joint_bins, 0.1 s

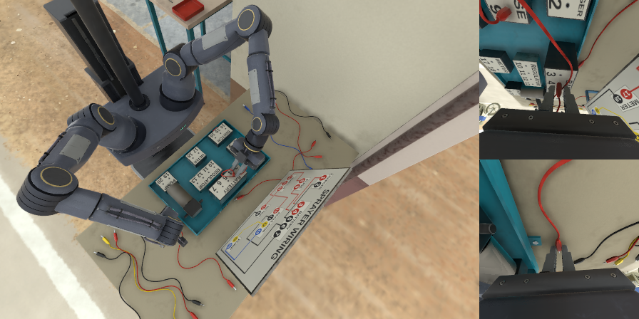R joints 21 48 22 90 -39 82 14, 411 -271 19, -50 -8 -87, 15 -99 0, 10. L joints 17 44 38 89 -16 51 -68, 516 44 128, 1 -56 -83, 100 1 0, 17. Torso joints 470. Base. Camera 689 -186 946, -22 31 -93, 73 68 5

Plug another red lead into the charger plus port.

130 127 127 131 127 126 127 0 127 120 128 126 131 134 134 40 128 128 128 128
